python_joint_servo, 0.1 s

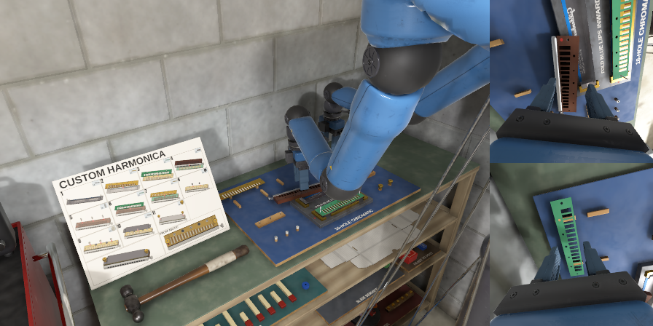R joints -1 36 54 0 -90 -89, 640 -204 61, 0 0 -100, -100 1 0, 46. L joints -19 19 84 2 -111 85, 490 62 77, -15 1 -99, -90 42 15, 58. Torso joints 780. Base. Camera -287 726 757, 74 -43 -51, -53 -85 -5
right.servo_j([-0.019, 0.625, 0.944, 0.003, -1.568, -1.545])
right.gripper.move(0.046)
left.servo_j([-0.339, 0.332, 1.461, 0.041, -1.943, 1.492])
left.gripper.move(0.058)
torso.move(0.780)
base.move(0.000, 0.000, 0.000)

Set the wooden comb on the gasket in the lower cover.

right.servo_j([-0.019, 0.625, 0.945, 0.004, -1.568, -1.546])
left.servo_j([-0.336, 0.378, 1.376, 0.064, -1.943, 1.617])
